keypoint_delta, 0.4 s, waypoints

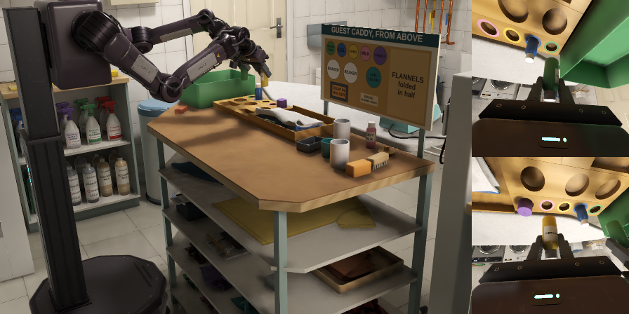R 99 366 1968, 47 77 43, -68 0 74, 30. L 21 362 2112, 47 77 44, -69 0 73, 30. Base. Camera 528, -1 34 94, 100 4 0

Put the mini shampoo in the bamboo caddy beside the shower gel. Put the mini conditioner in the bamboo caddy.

R499500501498499503504499497 L527545522502499496497499504 B500500500
